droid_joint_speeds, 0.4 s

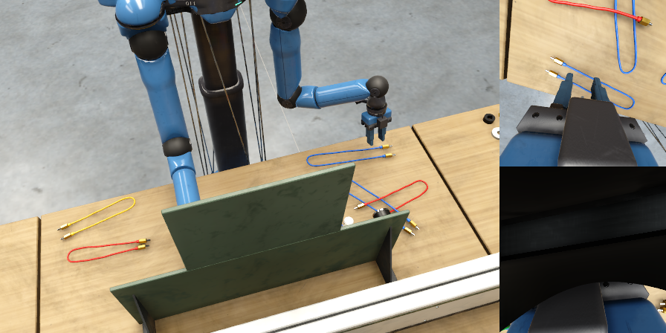R joints 0 19 80 0 -78 0, 628 -214 69, 36 0 -93, 1 -100 0, 14. L joints 59 -4 122 12 -108 -44, 295 491 134, 26 4 -97, 17 -99 0, 37. Torso joints 833. Base. Camera 1207 -140 1473, -57 9 -82, 24 97 -6

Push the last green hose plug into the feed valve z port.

[0.00, 0.05, -0.08, 0.00, 0.04, 0.00, 1.00, -0.01, 0.00, 0.00, 0.00, 0.00, 0.00, 0.60, 0.000, -0.001, 0.000, 0.000]
